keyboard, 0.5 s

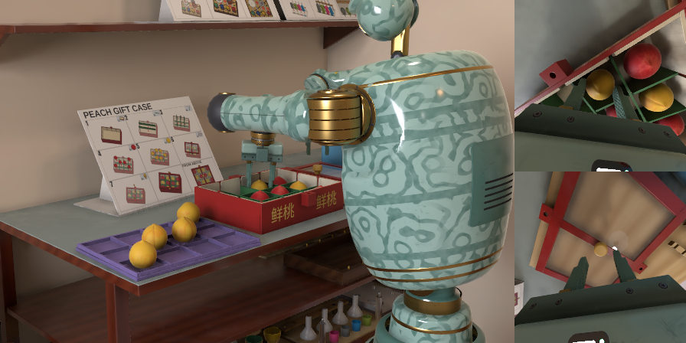R 190 426 2141, 0 100 0, 100 0 -2, 46. L 8 468 1874, -6 100 5, 100 6 2, 49. Base. Camera 523, 0 22 97, 100 0 0

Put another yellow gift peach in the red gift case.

L> f4 z15
